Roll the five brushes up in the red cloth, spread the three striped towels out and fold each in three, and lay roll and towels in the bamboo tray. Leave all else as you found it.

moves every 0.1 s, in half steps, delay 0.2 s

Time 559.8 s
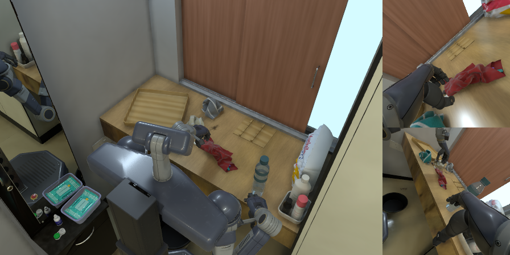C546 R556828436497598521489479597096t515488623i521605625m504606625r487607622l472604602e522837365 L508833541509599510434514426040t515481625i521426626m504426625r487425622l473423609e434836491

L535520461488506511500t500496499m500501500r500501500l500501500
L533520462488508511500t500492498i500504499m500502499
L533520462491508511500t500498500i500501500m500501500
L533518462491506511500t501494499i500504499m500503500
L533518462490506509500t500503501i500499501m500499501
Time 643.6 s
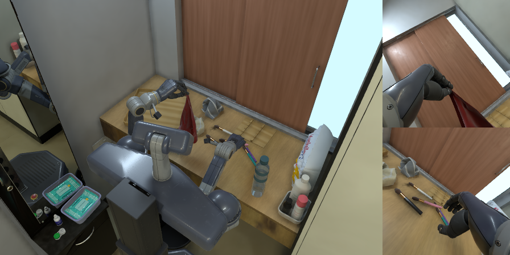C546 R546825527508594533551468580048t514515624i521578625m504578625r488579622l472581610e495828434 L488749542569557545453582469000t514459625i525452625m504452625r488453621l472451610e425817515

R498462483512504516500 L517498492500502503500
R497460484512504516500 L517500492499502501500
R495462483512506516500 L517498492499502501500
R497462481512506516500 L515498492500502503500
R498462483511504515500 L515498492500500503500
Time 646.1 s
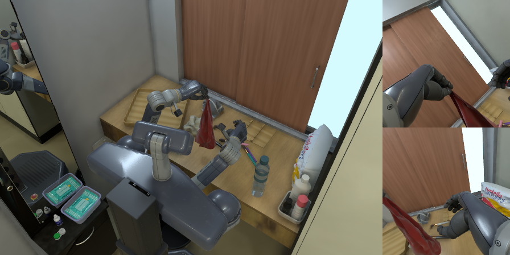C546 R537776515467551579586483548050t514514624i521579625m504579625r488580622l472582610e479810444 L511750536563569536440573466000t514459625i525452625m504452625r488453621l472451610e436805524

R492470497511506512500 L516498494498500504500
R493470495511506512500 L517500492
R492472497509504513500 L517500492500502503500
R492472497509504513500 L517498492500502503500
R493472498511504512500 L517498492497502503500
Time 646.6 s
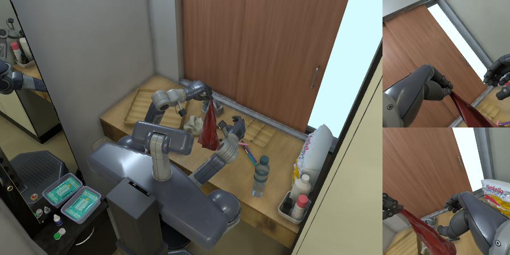C546 R535768515465540585590489542050t514514624i521579625m504579625r488580622l472582610e476806444 L516750534562571534438571466000t514459625i525452625m504452625r488453621l472451610e439802526

R493472498511504512500 L517498492
R492472497509504513500 L516498491500502503500
R493470495509504513500 L516498491500502503500
R492470497511504512500 L517498492
R492474497511504512500e483482494 L516498494499500501500
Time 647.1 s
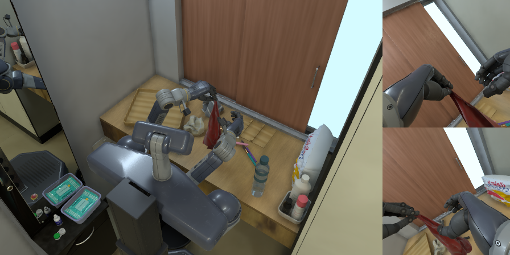C546 R533761515464529589592496538050t514514624i521579625m504579625r488580622l472582610e472802443 L520750533561573532436569466000t514459625i525452625m504452625r488453621l472451610e442800527

R494484497 L509498495
hold
R500498497501500501500
hold
hold
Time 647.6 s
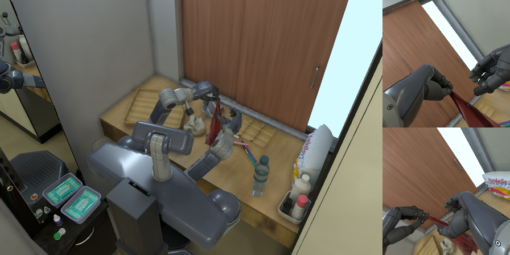C546 R531756515465521591593500536050t514514624i521579625m504579625r488580622l472582610e469799442 L522750533560574531435568466000t514459625i525452625m504452626r488453621l472451610e444799527

hold
hold
hold
hold
hold
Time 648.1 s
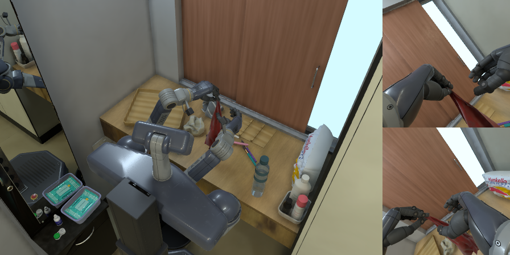C546 R532756515465520591593500536050t514514624i521579625m504579625r488580622l472582610e469799442 L522750533560574531435568466000t514459625i525452625m504452626r488453621l472451610e444799527

hold
hold
hold
hold
hold
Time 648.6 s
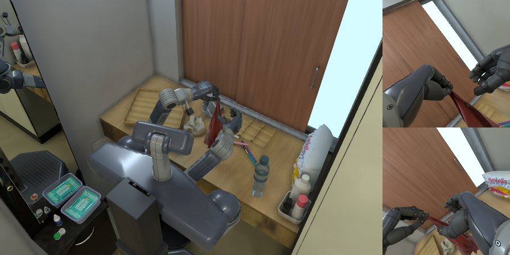C546 R532756515465520591593500536050t514514624i521579625m504579625r488580622l472582610e469799442 L522750533560574531435568466000t514459625i525452625m504452626r488453621l472451610e444799527

hold
hold
hold
hold
hold
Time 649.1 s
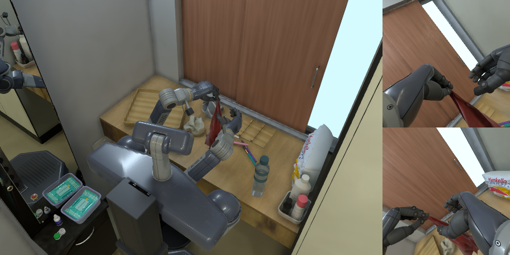C546 R532756515465520591593500536050t514514624i521579625m504579625r488580622l472582610e469799442 L522750533560574531435568466000t514459625i525452625m504452626r488453621l472451610e444799527

hold
hold
hold
hold
hold
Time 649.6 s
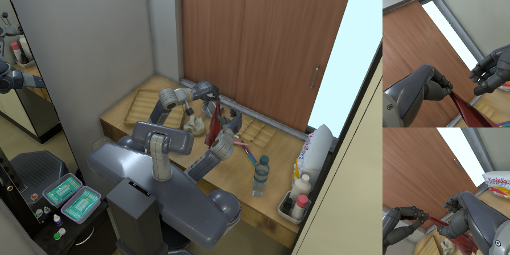C546 R532756515465520591593500536050t514514624i521579625m504579625r488580622l472582610e469799442 L522750533560574531435568466000t514459625i525452625m504452626r488453621l472451610e444799527

hold
hold
hold
hold
hold
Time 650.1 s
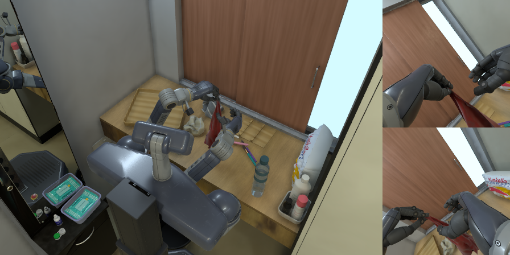C546 R532756515465520591593500536050t514514624i521579625m504579625r488580622l472582610e469799442 L522750533560574531435568466000t514459625i525452625m504452626r488453621l472451610e444799527

hold
hold
hold
hold
hold
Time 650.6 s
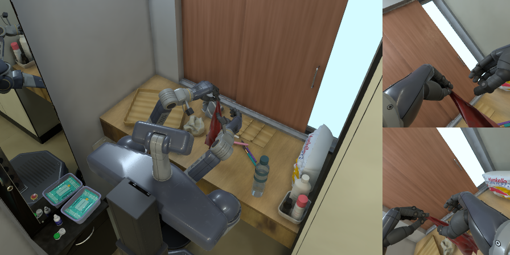C546 R532756515465520591593500536050t514514624i521579625m504579625r488580622l472582610e469799442 L522750533560574531435568466000t514459625i525452625m504452626r488453621l472451610e444799527

hold
hold
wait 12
R499500499t501502500i500499500m500499500r500499500
R495500510t501504500r500495500l501495500
R491502519t501510499i500496500m500498500
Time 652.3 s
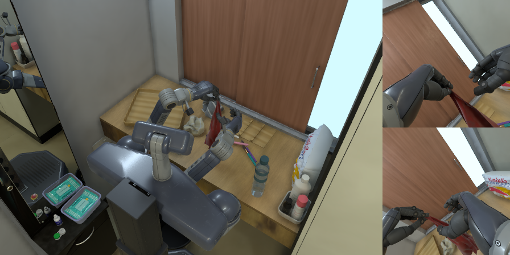C546 R532756515465520591593500536050t514514624i521579625m504579625r488580622l472582610e469799442 L522750533560574531435568466000t514459625i525452625m504452626r488453621l472451610e444799527

R489504524t500502500i500499500m500499500
R489504524t500508499i500495500m500497500r500499500
R489502524t500498500i500498500
R489502524t500505500i500497500
R486504523t500496501i500501500m500499500
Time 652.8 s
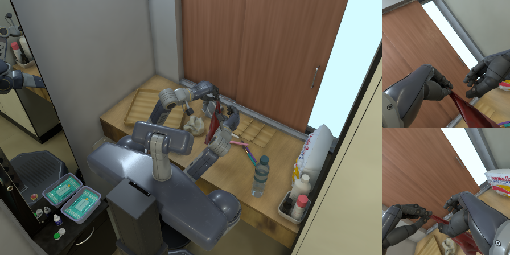C546 R529757522464521591593500536038t515522624i521575625m504576625r488575622l473577610e469800441 L522750533560574531435568466000t514459625i525452625m504452626r488453621l472451610e444799527

R486504523i500501500
R489502524i500501500
R489502524
R489504524
R488504522
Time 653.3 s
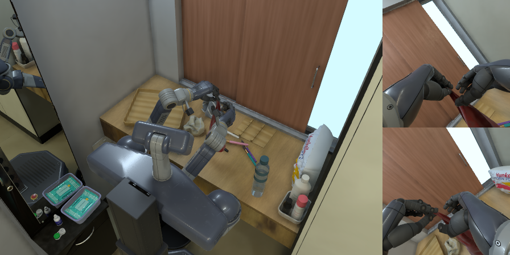C546 R525758530464521591593500536040t515519625i521575625m504575625r488575622l473577610e469801441 L522750533560574531435568466000t514459625i525452625m504452626r488453621l472451610e444799527

R494502511
R499498501
hold
Rt500505500i500496500m500496500r500496500l500498500
Rt500506500m500495500r500495500l500497500
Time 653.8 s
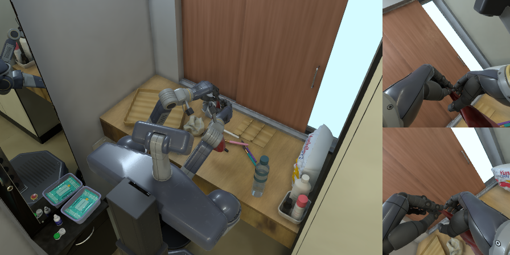C546 R523759534465520591593500536041t515519625i521575625m504575625r488575622l473577610e469801441 L522750533560574531435568466000t514459625i525452625m504452626r488453621l472451610e444799527

Ri500496500m500495500r500495500
Rt500505500i500496500m500495500r500495500l500497500
Rt500505500i500496500m500495500r500495500l500497500
Ri500496500m500495500r500495500l500497500
Rt500505500i500496500m500495500r500495500l500496500
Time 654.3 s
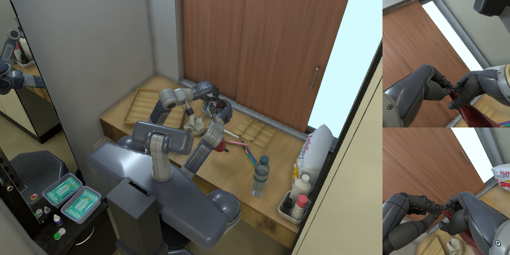C546 R523759534464520591593500536026t515527625i521568625m504567625r488567622l473573610e469801441 L522750533560574531435568466000t514459625i525452625m504452626r488453621l472451610e444799527

Rt500504500i500496500m500495500r500495500l500495500
Rt500504500i500496500m500495500r500495500l500495500
Rt499505500i500495500m500495500r500495500l500494500
Rt499505500i500495500m500495500r500495500l500494500
Rt500505500i500495500m500495500r500495500l500494500
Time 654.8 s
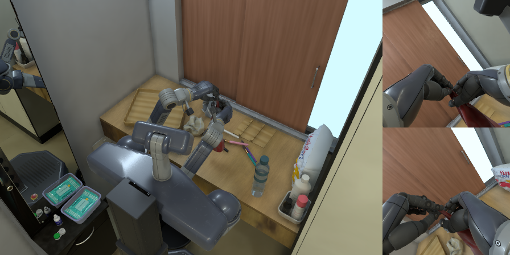C546 R523759534464520591593500536013t515533625i521562625m504560625r488560622l473566610e469801441 L522750533560574531435568466000t514459625i525452625m504452626r488453621l472451610e444799527

Rt500505500i500495500m500495500r500495500l500494500
Rt500505500i500495500m500495500r500495500l500494500
Rt500505500i500495500m500495500r500494500l500494500
Rt500506500i500495500m500495500r500494500l500494499
Rt500506500i500494500m500494500r500495500l500494499
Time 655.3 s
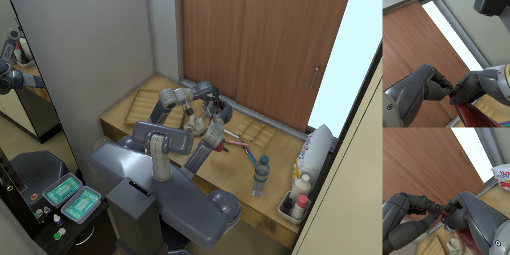C546 R523759534464520591593500536000t515540625i521555626m504553626r488553622l472557610e469801441 L522750533560574531435568466000t514459625i525452625m504452626r488453621l472451610e444799527

Rt500507499i500493499l500495500
Ri500495499m501497499
Rt501515495i499491497m501494497
Rt501524492i498487495m501492496
Rt502529488i498484493m501491495
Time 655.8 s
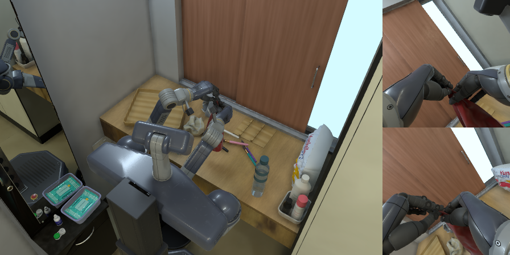C546 R523759534465520591593500536000t515541626i522552626m504550627r488547622l472549610e469801441 L522750533560574531435568466000t514459625i525452625m504452625r488453621l472451610e444799527

Ri498484494
Rt502528489
hold
hold
hold
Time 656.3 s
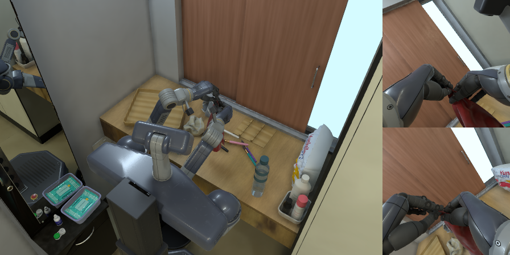C546 R523759534465520591593500536000t516543626i522553626m505549627r488547622l472549610e469801441 L522750533560574531435568466000t514459625i525452625m504452625r488453621l472451610e444799527

hold
hold
hold
hold
hold
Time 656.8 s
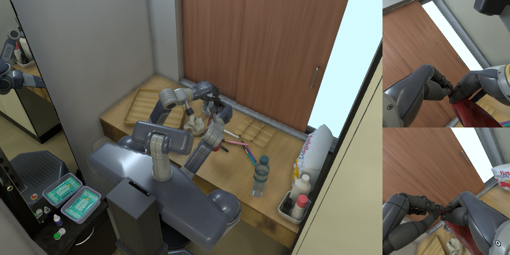C546 R523759534464520591593500536000t516543626i522553626m505549627r488547622l472549610e469801441 L522750533560574531435568466000t514459625i525452625m504452625r488453621l472451610e444799527

hold
hold
hold
hold
hold
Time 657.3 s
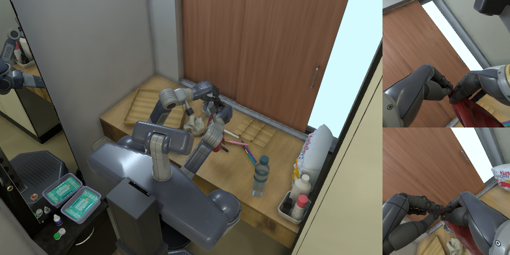C546 R523759534464520591593500536000t516543626i522553626m505549627r488547622l472549610e469801441 L522750533560574531435568466000t514459625i525452625m504452625r488453621l472451610e444799527

hold
hold
hold
hold
hold
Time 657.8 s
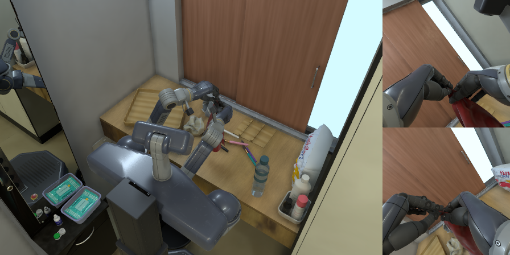C546 R523759534464520591593500536000t516543626i522553626m505549627r488547622l472549610e469801441 L522750533560574531435568466000t514459625i525452625m504452625r488453621l472451610e444799527

hold
hold
hold
hold
hold
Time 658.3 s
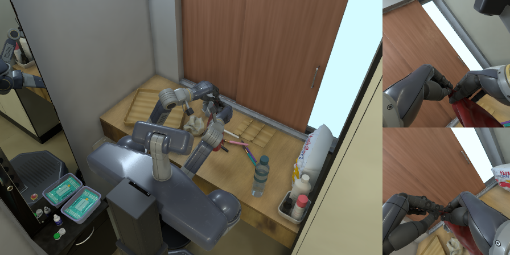C546 R523759534464520591593500536000t516543626i522553626m505549627r488547622l472549610e469801441 L522750533560574531435568466000t514459625i525452625m504452625r488453621l472451610e444799527

hold
hold
hold
hold
hold
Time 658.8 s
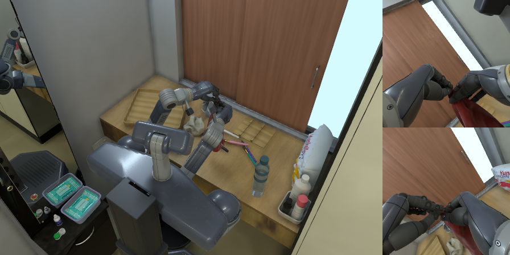C546 R523759534464520591593500536000t516543626i522553626m505549627r488547622l472549610e469801441 L522750533560574531435568466000t514459625i525452625m504452625r488453621l472451610e444799527

hold
hold
hold
hold
hold
hold
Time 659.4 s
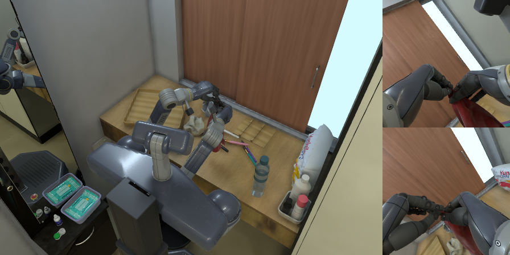C546 R523759534464520591593500536000t516543626i522553626m505549627r488547622l472549610e469801441 L522750533560574531435568466000t514459625i525452625m504452625r488453621l472451610e444799527

hold
hold
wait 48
Lt503484493i496507497m500501498r499496501l499497500
Lt502499498i497494500m500491500r500492500l499492500
Lt501511500i498484502m500484500r499481502l499485501
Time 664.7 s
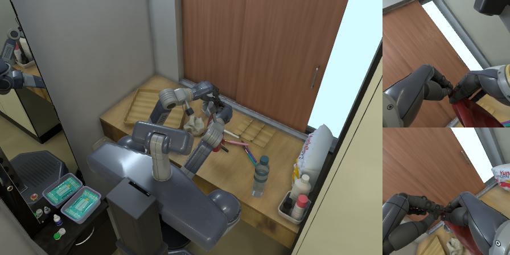C546 R523759534464520591593500536000t516543626i522553626m505549627r488547622l472549610e469801441 L522750533560574531435568466000t514459625i525452625m504452625r488453621l472451610e444799527

Lt502513500i498483500m500485500r500485501l501485500
Lt502514500i498485499m500490500r500490500
Lt500506500i499494499m500496500l501495499
Li500499500m500499500
Lt500505501i500498501m500497500r500496500l500496500
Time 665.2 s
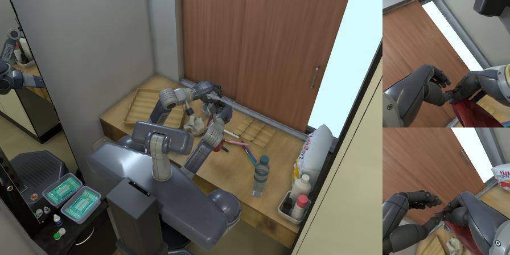C546 R523759534464521591593500536000t516543626i522553626m505549627r488547622l472549610e469801441 L522750533560573531435568466019t515470624i521436625m504435625r487435622l472434610e444799527

L490494498t500512500i500492500m500491500r500491500l500491500
L477486499t501514500i500492500
L469480501l500494500
L469482501500502503500t500501500
L469488501
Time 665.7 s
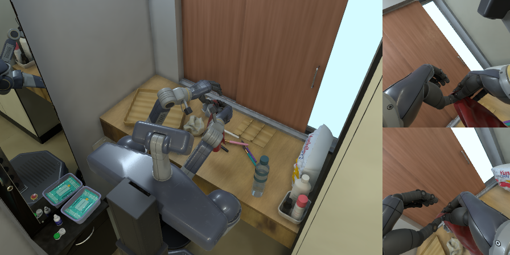C546 R523759534465520591593500536000t516543626i522553626m505549627r488547622l472549610e469801441 L519748533560573531435568466041t515482624i521427625m504426625r487426622l472424609e442797528

L469494504499500499500t500499500i500497500m500498500r500497500l500497500
L470504508492496494500
L468512513482494489500t500501500m500498500
L467520514478494488500e477538483
L465526515475492487500
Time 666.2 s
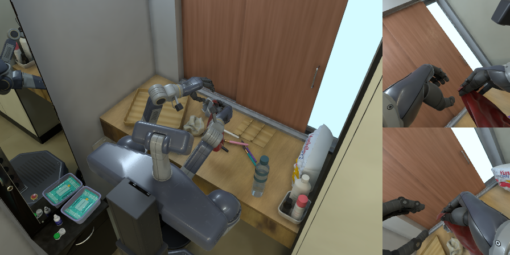C546 R523759534464520591593500536000t516543626i522553626m505549627r488547622l472549610e469801441 L510747535562573529437568462044t515483624i521424625m504424625r487423622l472421609e438800527

L465530518475492487500
L465532518478494488500
L467532517478494488500
L465532518477492486500
L467532517477492486500
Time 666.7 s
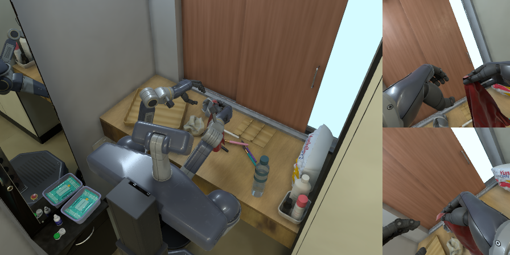C546 R523759534464521591593500536000t516543626i522553626m505549627r488547622l472549610e469801441 L501755541569570516449564443045t515483624i521423625m504423625r487423622l472420609e433813520

L467534517478494488500
L470534514478494488500
L474536513476494489500
L480538510476494489500
L484542509478494488500
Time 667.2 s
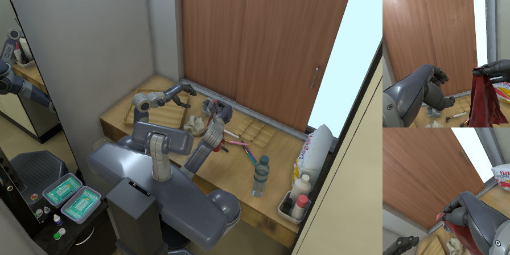C546 R523759534464520591593500536000t516543626i522553626m505549627r488547622l472549610e469801441 L492765545577563506461555426045t515483624i521423625m504423625r487423622l472420609e430824509

L487544506478492488500
L490544504479492489500
L493544501479494489500
L494546503481494488500
L494548503478494488500
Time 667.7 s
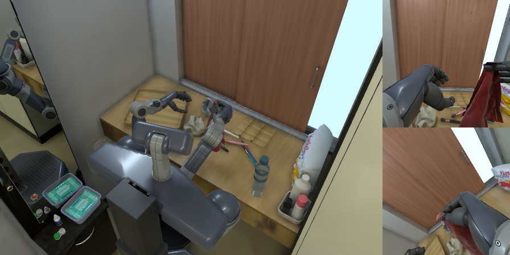C546 R523759534464520591593500536000t516543626i522553626m505549627r488547622l472549610e469801441 L488777548584554499472542414045t515483624i521423625m504423625r487423622l472420609e431834496

L494546503478494488500
L496546501479494489500
L496546501479494489500
L494548503479492489500
L494548503478492488500
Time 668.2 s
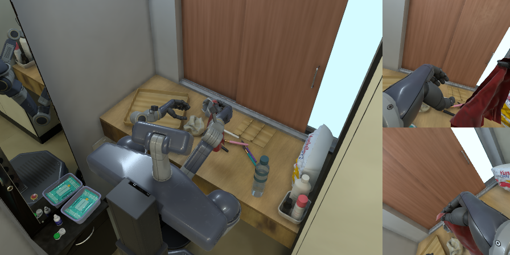C546 R523759534464520591593500536000t516543626i522553626m505549627r488547622l472549610e469801441 L487790549590543494481526405045t515483624i521423625m504423625r487423622l472420609e433840482

L494546503478494488500
L493546501479494489500
L494546500481494488500
L496544501481494488500
L497528500488496492500
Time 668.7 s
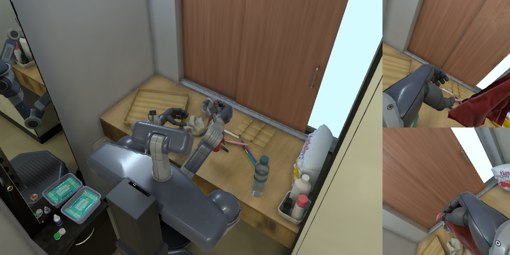C546 R523759534464520591593500536000t516543626i522553626m505549627r488547622l472549610e469801441 L485803550595530492490507401045t515483624i521423625m504423625r487423622l472420609e435843469

hold
L500500497
hold
hold
hold
hold
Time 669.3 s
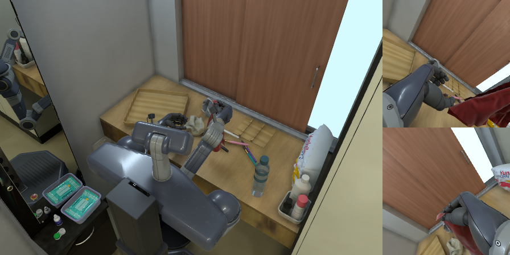C546 R523759534464520591593500536000t516543626i522553626m505549627r488547622l472549610e469801441 L485808551596525492492500400045t515483624i521423625m504423625r487423622l472420609e435843466

hold
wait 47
Le511498503
hold
L502498496t500503500i500497500m500497500r500497500l500497500e513500502
R500498500500504500500 L502496493500496500500t500508500i500493500m500493500r500492500l501495500e510500491
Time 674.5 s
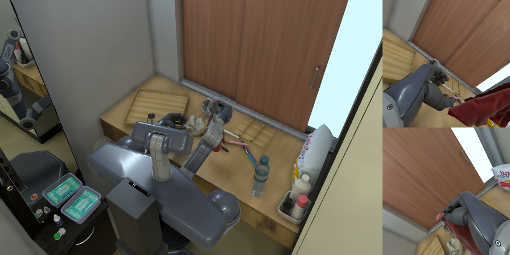C546 R523759534465520591593500536000t516543626i522553626m505549627r488547622l472549610e469801441 L485808551596525492492500400045t515483624i521423625m504423625r487423622l472420609e436843466

R497498506500506500500 L505494485500490500500i500493500m500493500e503502476
R494498508500508500500 L505494479499486499500l500496500e495502464
R494496508500510500500 L505494476500486497500
R492496512500510500500 L507492475501484499500
R494496514500510500500 L510492472500482497500
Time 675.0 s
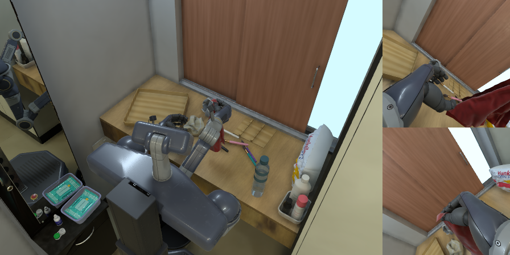C546 R523759536470521593595500531000t516543626i522553626m505549627r488547622l472549610e468800440 L486807547597524501501500400060t515491624i521416625m504416625r487415622l473414609e437844459

R495496515500512500500e487484495 L510492472502482496500
R492496515500512500500 L510492469502482496500
R491498517500514500500 L509490468500480497500
R492498518500514500500 L510490467500478497500
R492496518500514500500 L511490468500478497500
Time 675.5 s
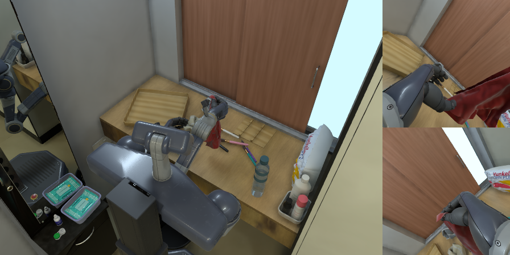C546 R521758542481521596598500520000t516543626i522553626m505549626r488547622l472549610e465796439 L488805541596522519519500402060t515491624i521416625m504416625r487415622l473414609e432842443

R492496518500514500500 L511490468500480497500
R491496519501514501500e498490504 L511492468501480499500
R491496519501514501500e501490507 L511492468501480499500
R492496518500514500500e505492512 L511492471502480496500
R492496518500514500500e508492515 L508492474502480496500
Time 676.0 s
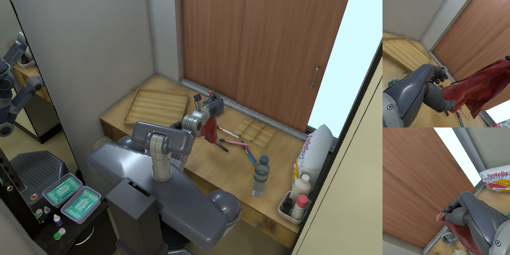C546 R519758548493521598600501507000t516543626i522553626m505549626r488547622l472549610e464793440 L491802533591520537538500408060t515491624i521416625m504416625r487415622l473414609e427837431

R492496518500514500500 L510494475501482499500
R492496518501512499500 L508494476501486499500
R494496517501512499500 L508494479501488499500e507490481
R494498514500512500500 L506492483501488499500e502494490
R492496512500510500500 L503496489e502498496
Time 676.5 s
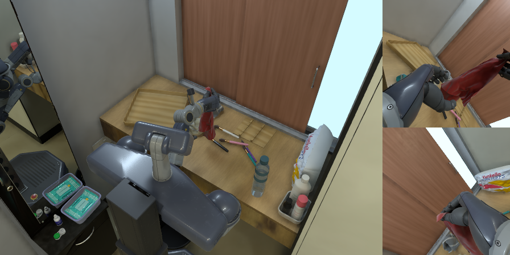C546 R517757554506521598600500494000t516543626i522553626m505549626r488547622l472549610e468792444 L493801528584517551552500415060t515491624i521416625m504416625r487415622l473414609e428834422

R492496512500508500500 L500498494500498500500e501500499
R495496510500508500500 L500498497
R497498508500508500500
hold
hold
